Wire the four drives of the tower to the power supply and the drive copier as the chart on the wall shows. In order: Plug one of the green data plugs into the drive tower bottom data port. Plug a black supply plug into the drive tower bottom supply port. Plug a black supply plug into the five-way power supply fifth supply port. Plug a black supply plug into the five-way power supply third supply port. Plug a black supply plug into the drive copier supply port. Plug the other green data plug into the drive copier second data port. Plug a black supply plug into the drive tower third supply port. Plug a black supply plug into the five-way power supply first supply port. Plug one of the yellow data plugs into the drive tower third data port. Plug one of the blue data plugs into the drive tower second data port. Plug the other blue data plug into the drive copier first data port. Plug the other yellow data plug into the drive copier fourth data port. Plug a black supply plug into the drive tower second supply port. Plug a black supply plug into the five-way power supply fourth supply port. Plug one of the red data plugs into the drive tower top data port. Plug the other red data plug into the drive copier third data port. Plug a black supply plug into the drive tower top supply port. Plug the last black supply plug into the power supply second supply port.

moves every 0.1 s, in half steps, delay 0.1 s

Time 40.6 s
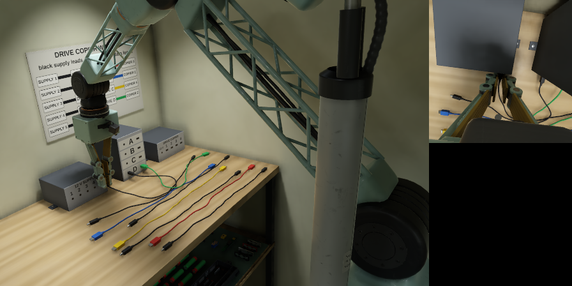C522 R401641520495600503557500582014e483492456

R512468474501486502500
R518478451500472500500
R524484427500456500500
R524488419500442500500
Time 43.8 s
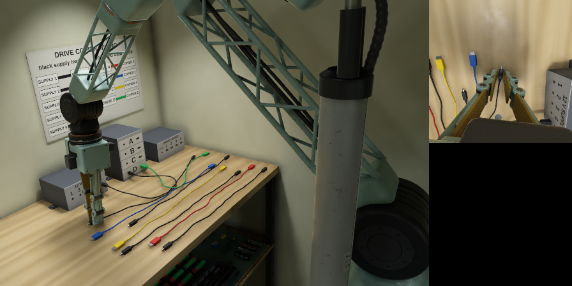C522 R405650478495600495432500573015e482483439

hold
hold
hold
R504484503500502500500
R505468506500508500500
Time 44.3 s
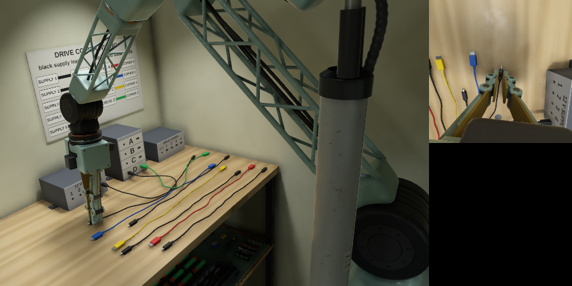C522 R405649478495600495432500573010e482483439

R506450513500520500500
R505446520500534500500
R502460526499548498500
R496488529499558498500
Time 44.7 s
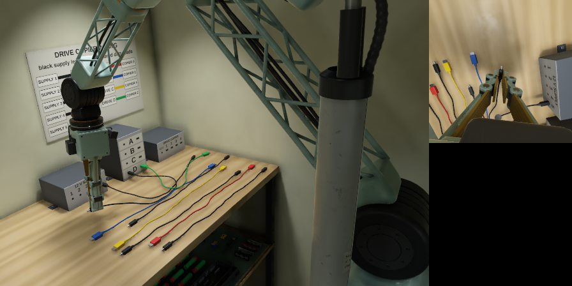C522 R406639481494600496448500585010e487478437

R491504531499564498500
R492502529502564499500
R492500529503564501500
R492502529503564501500
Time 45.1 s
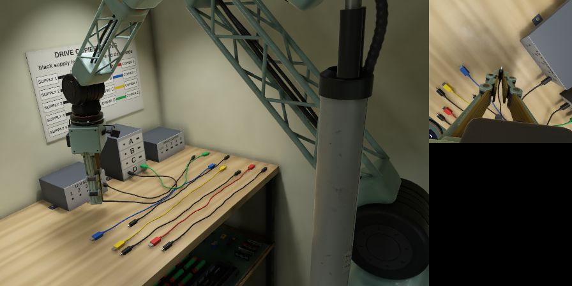C522 R405638488494600499493501600010e487479440

R491502531503564501500
R489504537502562499500
R482508549502554499500
R476516559501546502500
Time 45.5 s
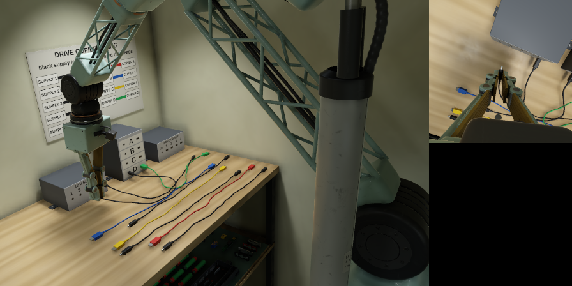C522 R403639495494600502540500591010e486481442

R474516551501530502500
R479508533503514501500
R487502513
hold
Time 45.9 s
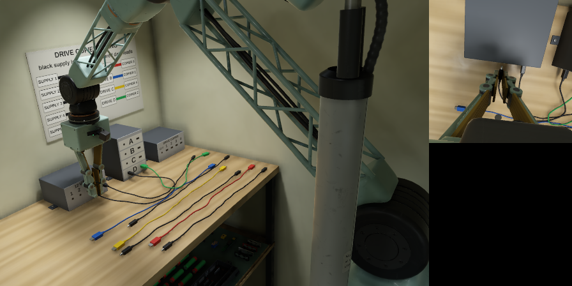C522 R398641505495600503557500582010e481488448

hold
R500500500501500502500
hold
hold
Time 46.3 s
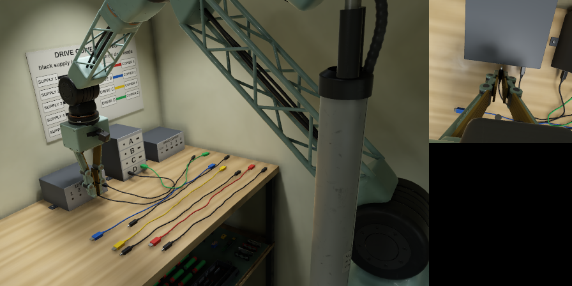C522 R397642505494600504557500582010e481488448

hold
hold
hold
R499500498
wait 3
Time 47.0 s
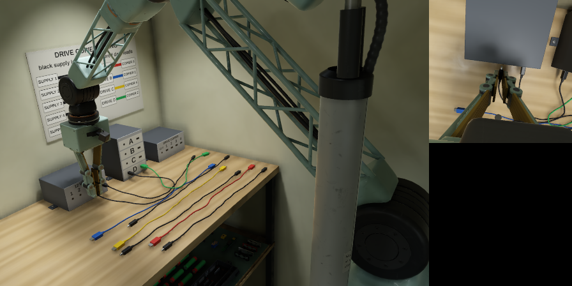C522 R397642505494600504557500582010e481488448

R494500505
R488498508
R485500510
R487500509
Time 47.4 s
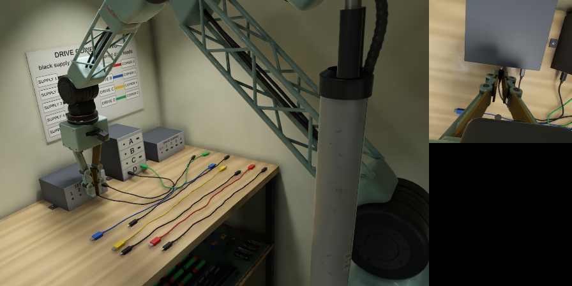C522 R396641506495600504557500582010e481489448

R488502508
R487498509
R484500513
R484500513
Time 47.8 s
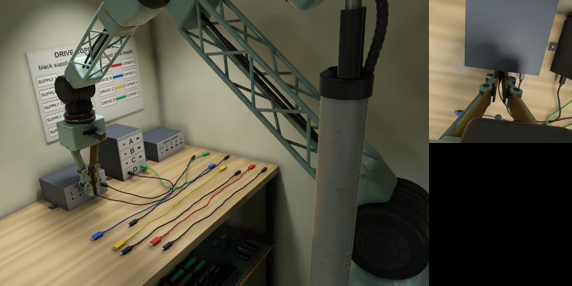C522 R394641507496600503557500582010e479491449

R486500512
hold
hold
R496500502
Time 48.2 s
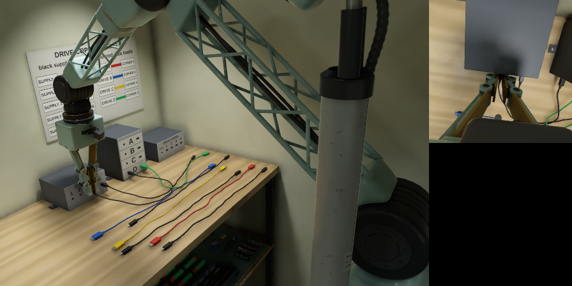C522 R393641508496600503557500582010e478492450

R504500498
hold
R504498498
R504498498
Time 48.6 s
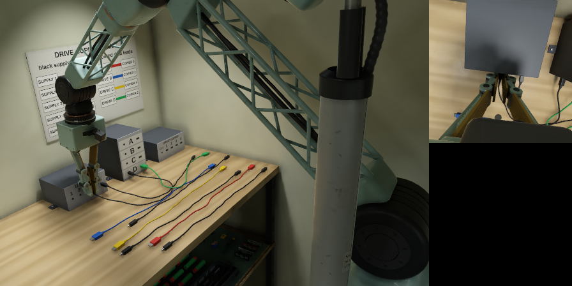C522 R393642508493600505557500582010e479490449

hold
hold
R500498500
R499496503499500498510
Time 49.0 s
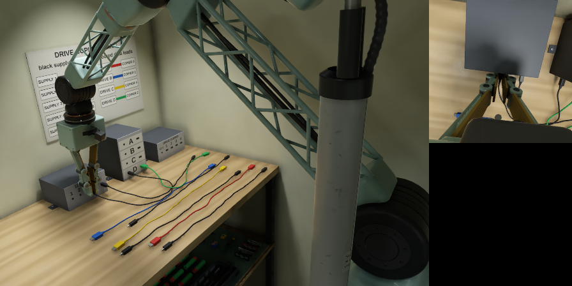C522 R393642507494600504557500582010e479491449

R500484500500500500505
R504470500501502502530
R527464500501512502500
R551476503500524500500
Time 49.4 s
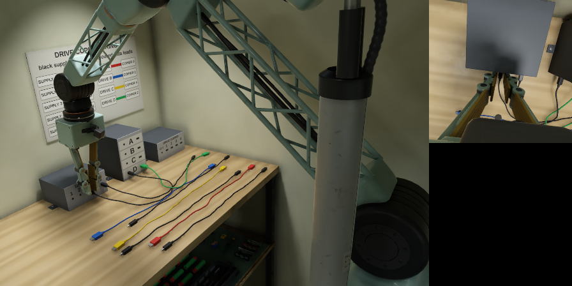C522 R394638508494600504558500582019e480490449

R581486515500536500500
R601488532499546498500
R599492560499544498500
R589498583499538498500
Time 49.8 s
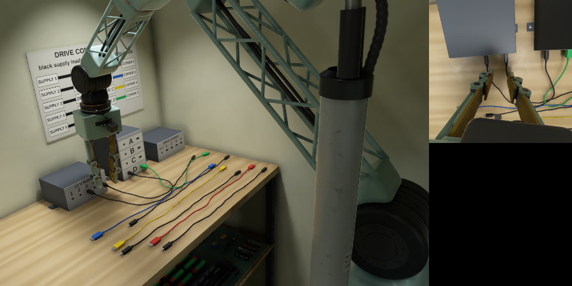C522 R410634511495600506577500564040e490481448

R582500596498536496500
R579500599498534496500
R577502600501534497500
R578502602501534497500
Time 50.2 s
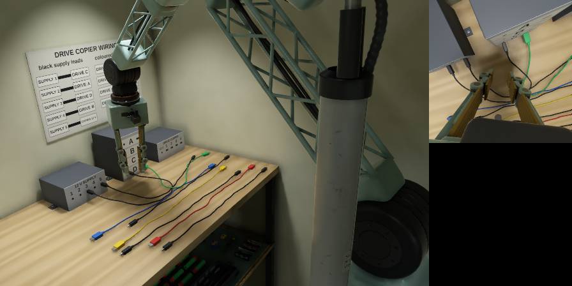C522 R428634530496600505591501541040e500481458

R575500601503532496500
R577502600503532496500
R577500600504534498500
R578502602504534498500
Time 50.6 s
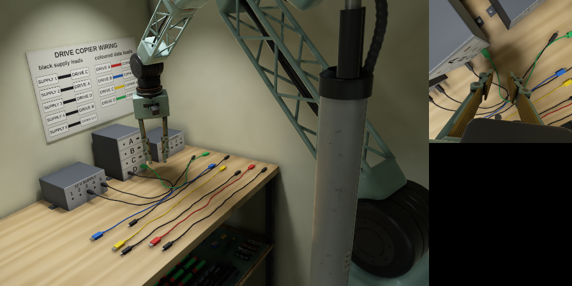C522 R445634552498600505599501516040e508484470

R576502598504534498500
R574506597504534498500
R567512589504532498500
R557522577504530498500
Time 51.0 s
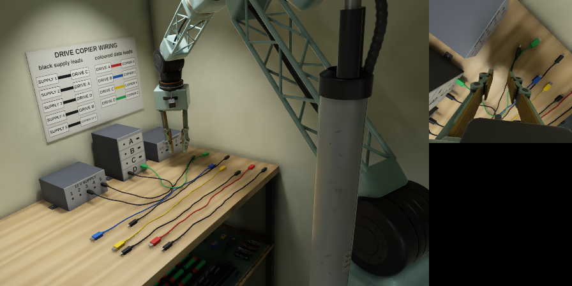C522 R462634573500600505600501490040e516490483

R539524552504522498500
R525520532504516498500
R510510515
hold
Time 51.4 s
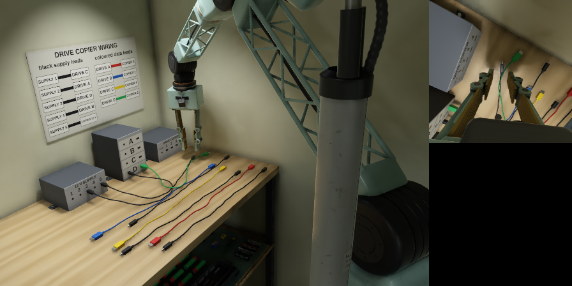C522 R472639586501600505596500472040e519496491

hold
hold
R500500500502500499476
hold
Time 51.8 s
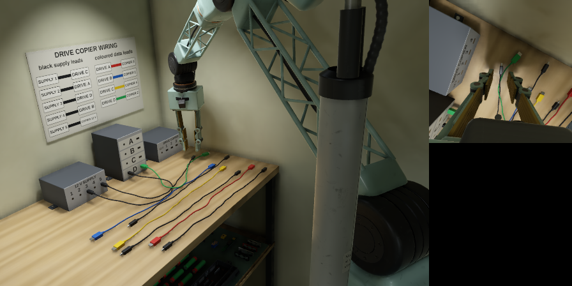C522 R472639586502600506596500472040e519496491

hold
hold
R498502501
R500512500500498500500
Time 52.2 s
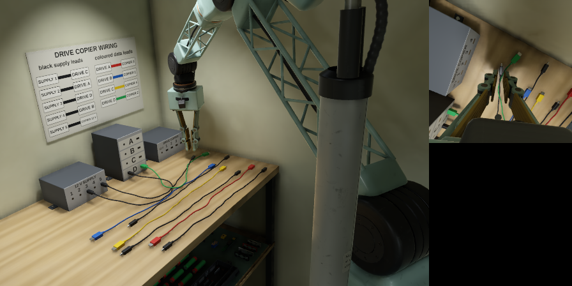C522 R472639586502600507596500472016e519495491

R502526499500494500500
R503534501500494500500
R501536502500496500500
R500532500
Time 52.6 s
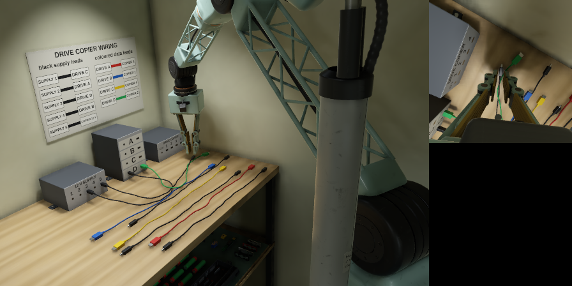C522 R472644586502600507597500475016e518497492

R500526500
R502514499
hold
hold
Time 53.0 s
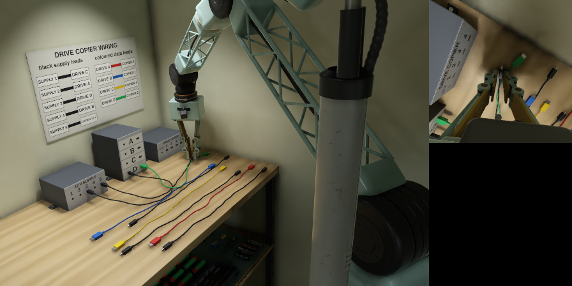C522 R472649587502600507597500475016e517500494

R498500501500500500484
hold
R500500500
hold
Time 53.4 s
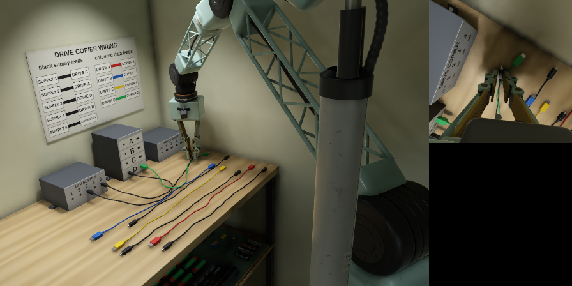C522 R472649586502600507597500475013e517500494

hold
hold
R498484496500496500500
R496466491500492500500
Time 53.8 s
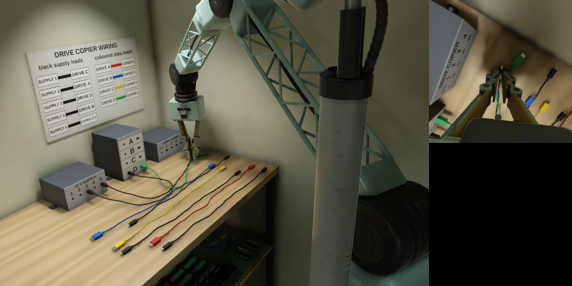C522 R472649586502600507597500476010e517500494

R493446486500478500500
R487446482499460498500
R480464483497446499500
R476488488497436499500
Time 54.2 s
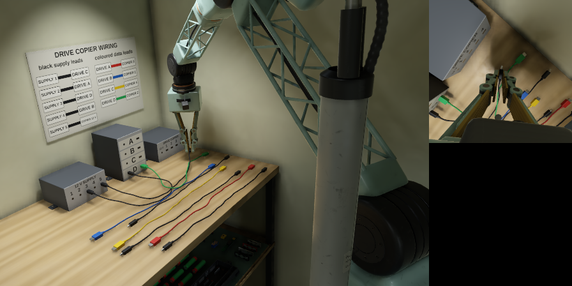C522 R470638583500600508600500498010e519494489

R475504490498432501500
R477504489498432501500
R477500489498432501500
R470502490500434500500
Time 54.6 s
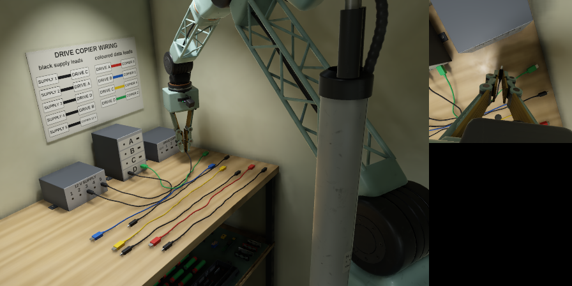C522 R465638581497600506588499548010e517493488

R452510493501442502500
R436516498499452503500
R442516505498468501500
R458508510501484502500
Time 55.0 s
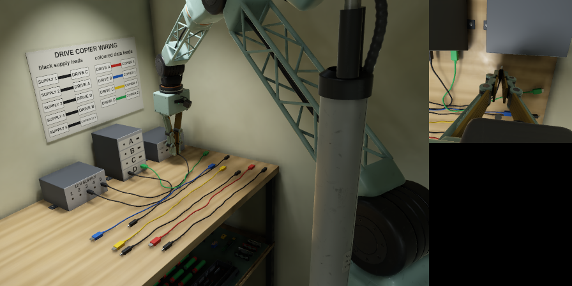C522 R454640580495600504561500579010e513497489

R479504508
hold
R500500500501500502500
hold
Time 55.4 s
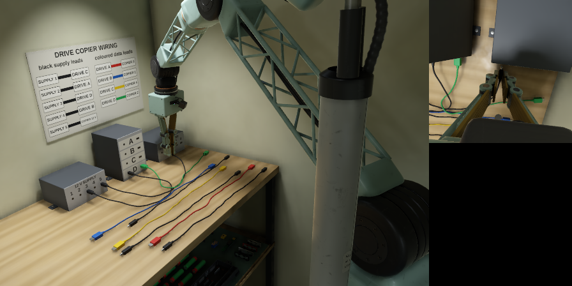C522 R450641581494600504557500582010e510500490

hold
R492500502
R485500505
R483500506
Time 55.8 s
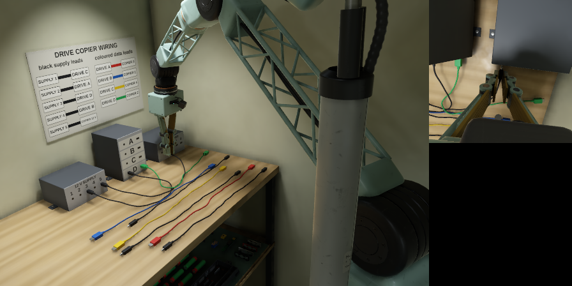C522 R449641581494600504557500582010e510500490

R486500507
R487500509
R485502510
R484502513
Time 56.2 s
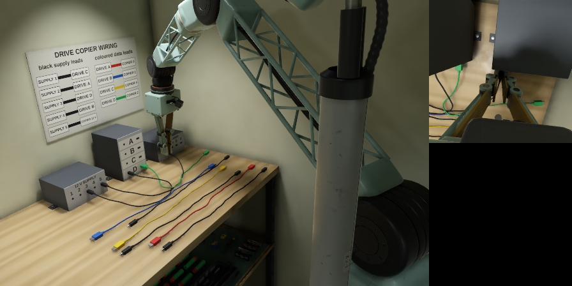C522 R446641583495600503557500582010e508503491

R482502513
hold
hold
R496502502
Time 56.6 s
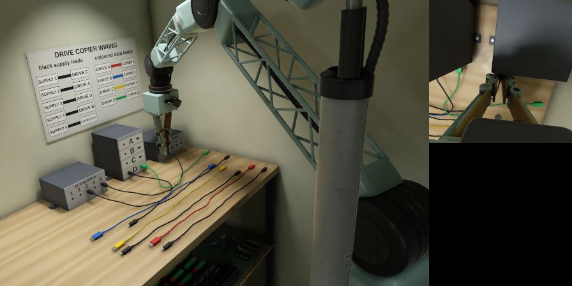C522 R445641583496600503557500582010e506505492

R504502498
hold
R503500496
hold
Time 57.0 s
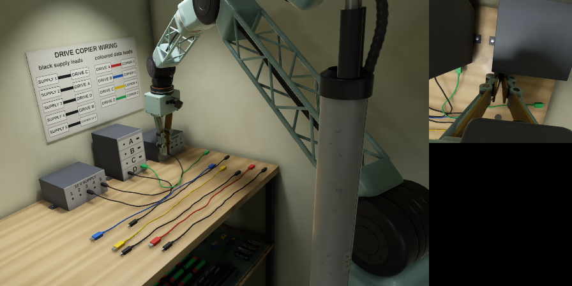C522 R445641583494600505558499582010e508503491

hold
R499500498
R498498501499498498510
R498486501500498500505
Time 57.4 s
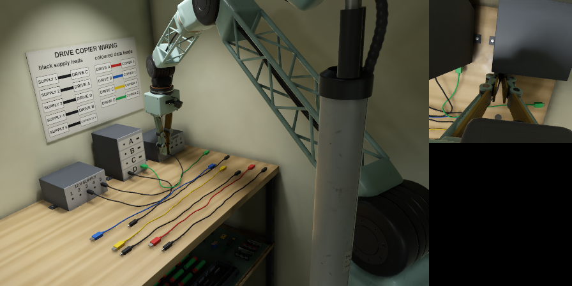C522 R445641583494600504557500582010e507503491

R504472500500502500529
R531468500500514500500
R555476502498530501500
R579484505499546503500
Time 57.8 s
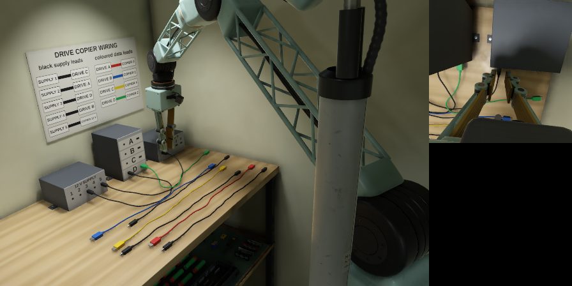C522 R449636583495600505563499578033e509500490

R586488511501558502500
R578492517503564501500
R558498522505566502500
R548502525506568499500
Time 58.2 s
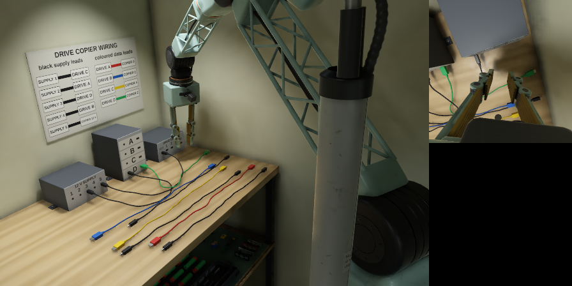C522 R466633586495599509590501543040e519493488

R543500528508566498500
R544500529508566498500
R544502529508566498500
R542510530507560496500
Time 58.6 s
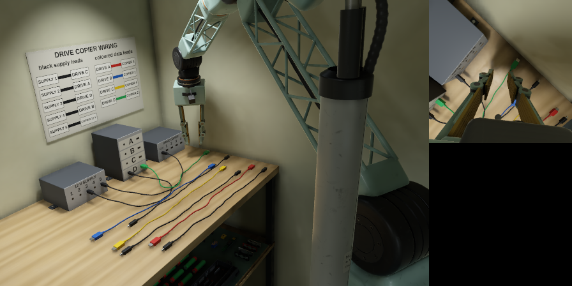C522 R476634592500599515600501493040e523491488

R539520528506552495500
R531524522504540496500
R523524515502526499500
R513514509502512499500
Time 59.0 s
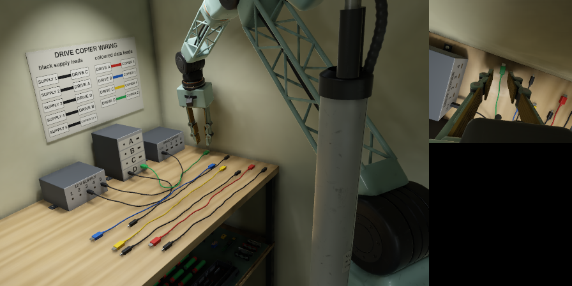C522 R484638597507598516591500458040e523495492

hold
hold
hold
R500500500500498500485
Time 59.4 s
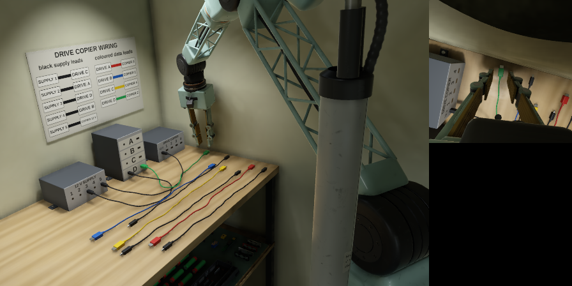C522 R485639598508598516589500455040e523496493

hold
hold
hold
R500502500
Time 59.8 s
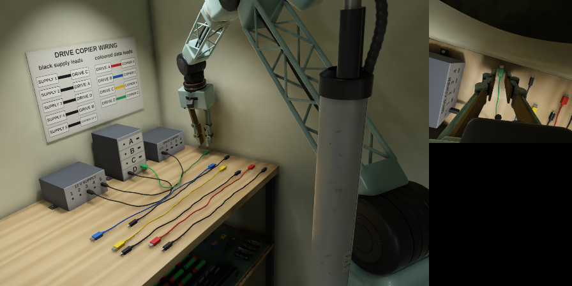C522 R485639598508598516590500456025e523496493

R499512498500502500500
R501524497497502499500
R501532497
R499536498498500501500
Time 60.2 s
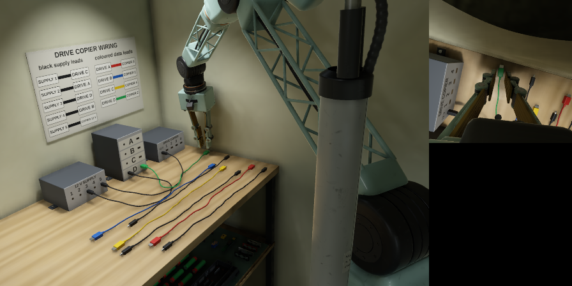C522 R485642598508598515589499455025e523497494

R499532498
R500526500
R502514499
hold
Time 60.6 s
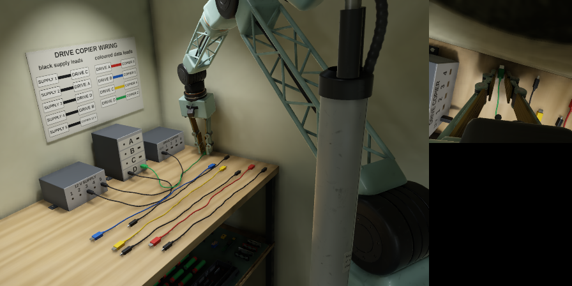C522 R485649598508599515589499455025e522500497

R500500500
R498500501500502500475
hold
R500500500500500500500
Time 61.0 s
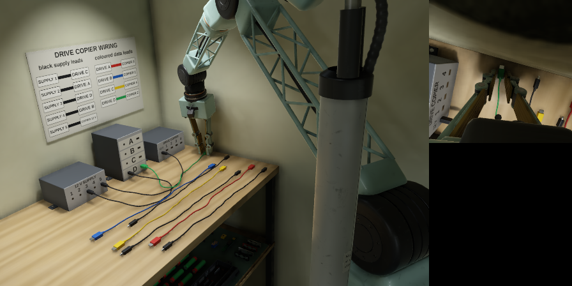C522 R485649598508599515589500454025e522500497

hold
hold
hold
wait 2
R498484496500496500500
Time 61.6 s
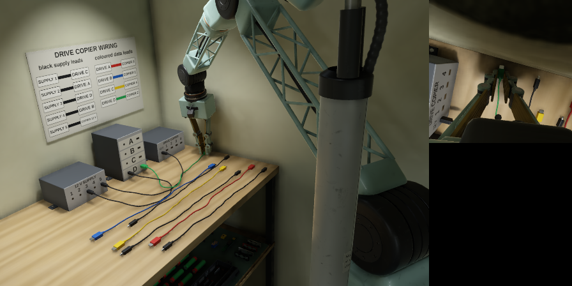C522 R485649598508599515589500455016e522500497

R496466493500492500500
R491446487500478500500
R484444486500462500500
R478462487498448501500
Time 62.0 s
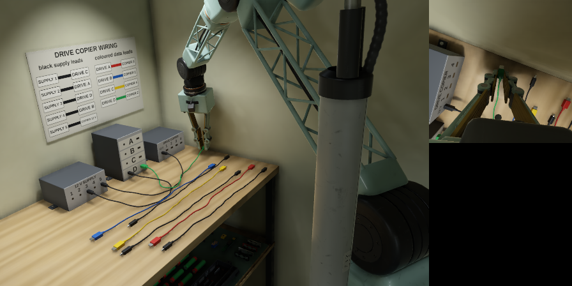C522 R483641596506598516594500466016e523496493

R475488490497440499500
R474504493498434501500
R474502493498432501500
R476498492499434503500
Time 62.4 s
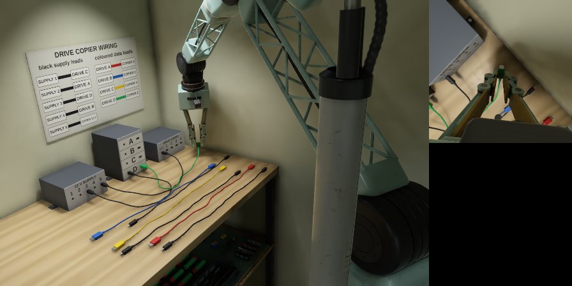C522 R478638594499599517599499513016e524492490

R474500493499434503500
R472500494499434503500
R468504494498434501500
R452510497498442501500
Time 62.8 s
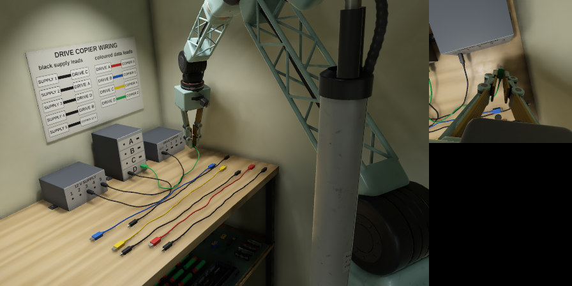C522 R472638592491599514580499560016e524492490

R437516500499452503500
R442516505501468502500
R459508507501484502500
R480504505
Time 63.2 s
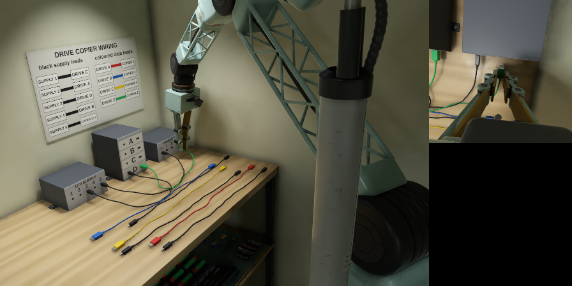C522 R460640592488599509558500581016e519498493

hold
hold
hold
R494500505
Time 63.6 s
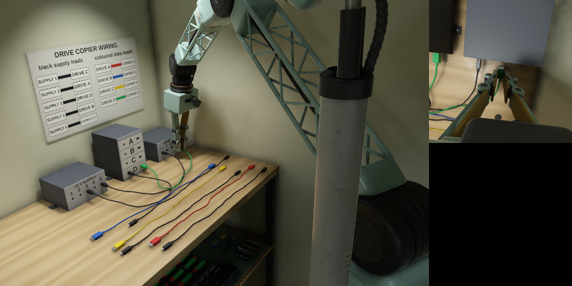C522 R459641593487599509557500582016e518499494

R488498511
R486500512
R487500509
R487502509
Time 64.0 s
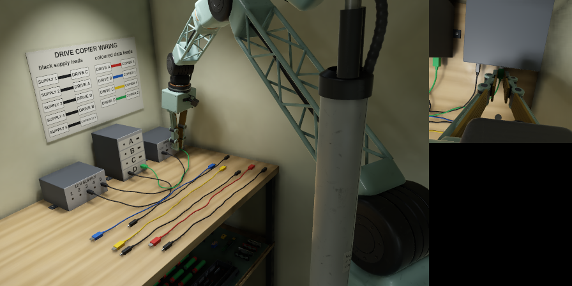C522 R457641595487599509557500582016e517501495

R485500510
R484500513
R482500513
hold
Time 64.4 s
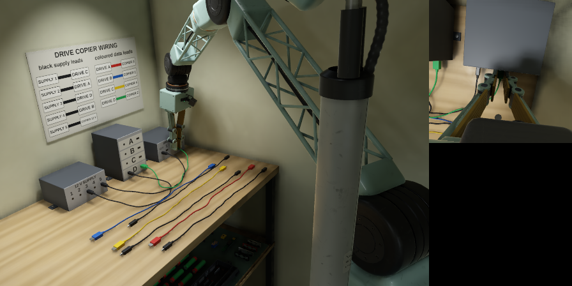C522 R455641596488599508557501582016e515503496

hold
R497502504
R502500499
R504500498
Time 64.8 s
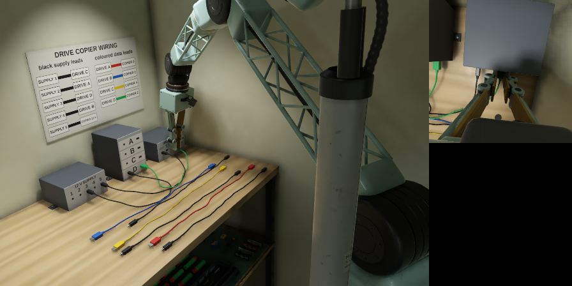C522 R455641596487599509557500582016e516503496

hold
hold
R498500501
R496498502500498500510
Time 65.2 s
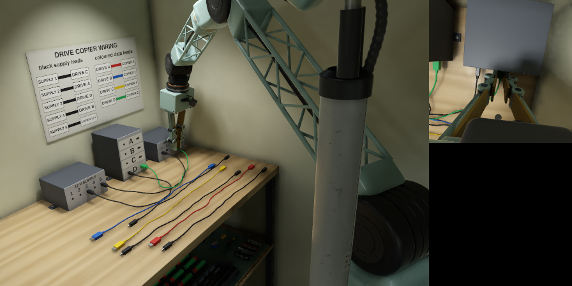C522 R455641596487599509557500582016e516503496

R498486501500498500505
R503472501503502501524
R520468495503512501500
R538476490500526500500
